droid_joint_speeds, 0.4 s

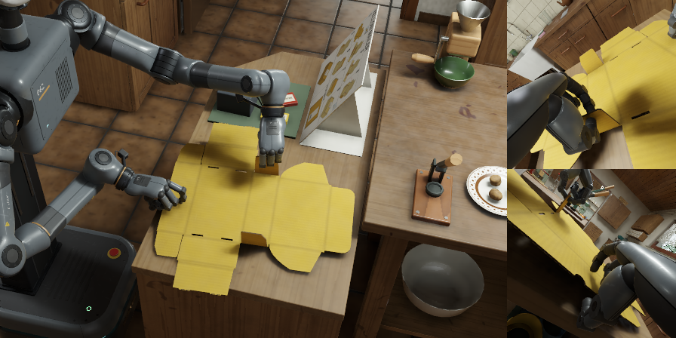R joints 15 50 -70 129 -37 -80 90, 452 -89 824, 48 -3 -88, 88 -5 48, 28, tips 17 16 108, 27 77 109, 6 44 75, -13 40 67. L joints 55 21 -22 70 66 -84 -41, 676 58 902, 1 -1 -100, -26 97 -1, 0, tips 17 -34 107, 24 -48 108, 6 -45 64, -13 -42 57. Torso joints 595. Base. Camera 861 -1195 2179, -12 69 -72, 98 21 4

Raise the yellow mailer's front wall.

[0.08, -0.06, 0.08, -0.13, 0.12, 0.08, -0.03, 0.71, 0.000, 0.000, 0.000, 0.000, 0.000, 0.000, 0.000, 0.000, 0.000, 0.000, 0.000, 0.000, 0.00, 0.00, 0.00, 0.01, 0.00, 0.00, 0.01, 1.00, 0.000, 0.000, 0.000, 0.000, 0.000, 0.000, 0.000, 0.000, 0.000, 0.000, 0.000, 0.000, 0.000, 0.000, 0.000, 0.000]
